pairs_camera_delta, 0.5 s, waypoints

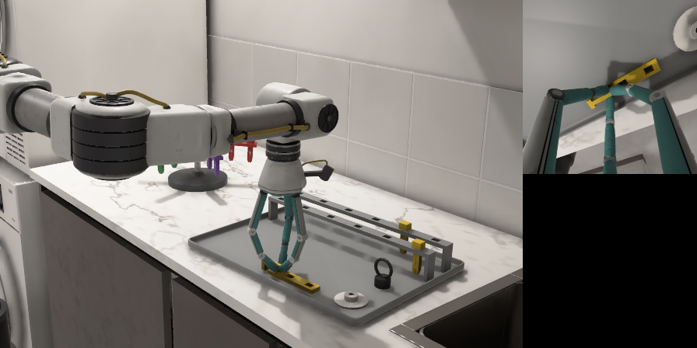R 35 164 1309, -1 95 31, -29 29 -91, 3, tips 0 -8 199, 5 3 199, -8 5 199. Base. Camera 588, 0 -95 -31

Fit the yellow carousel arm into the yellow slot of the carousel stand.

position x=-13 y=-66 z=+32 rotation rx=+0.1 ry=-7.7 rz=-2.5 grip=-3 thumb thumb_x=+0 thumb_y=+7 thumb_z=-3 index index_x=-9 index_y=-5 index_z=-4 middle middle_x=+9 middle_y=-7 middle_z=-4 | base forward=+0 left=+0 turn_left=+0.0
